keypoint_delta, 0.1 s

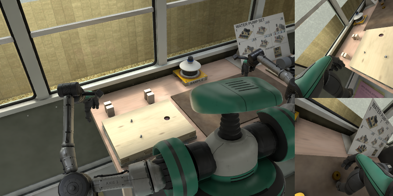R 535 897 1362, -1 100 1, 18 0 98, 46, tips 15 17 124, 24 77 125, 6 77 125, -10 40 66, -21 39 59. L -271 722 864, 0 100 0, -16 0 -99, 70, tips 15 -4 124, 21 -89 126, 4 -90 125, -13 -90 122, -28 -92 108. Base. Camera 950, -3 60 80, 100 6 0

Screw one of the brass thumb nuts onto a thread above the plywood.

R498506500501500500500500500t500500500i500500500m500500500r501500500l500500499 L500500500500500496501500505t500501500i500500500m500500500r500500500l500500500 B500500500
